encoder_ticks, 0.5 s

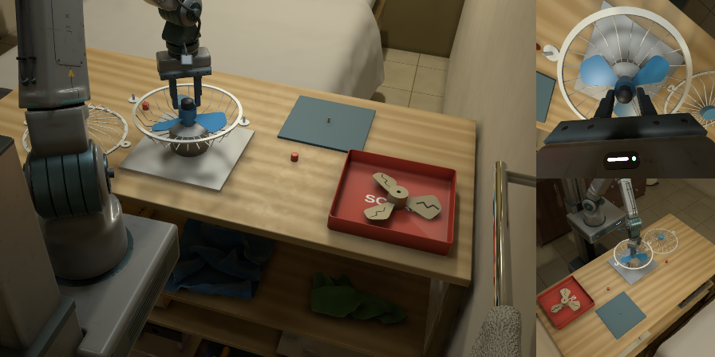R joints -29 25 -40 116 22 46 125, 498 -24 141, 1 0 -100, -52 85 0, 40. Torso joints 500. Base. Camera -529 -447 816, 76 17 -63, 24 -97 4
1714,2337,1598,3367,2303,2569,3473,40,500,0,0,2048

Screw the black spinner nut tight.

1808,2310,1716,3368,2230,2551,3056,41,500,0,0,2048
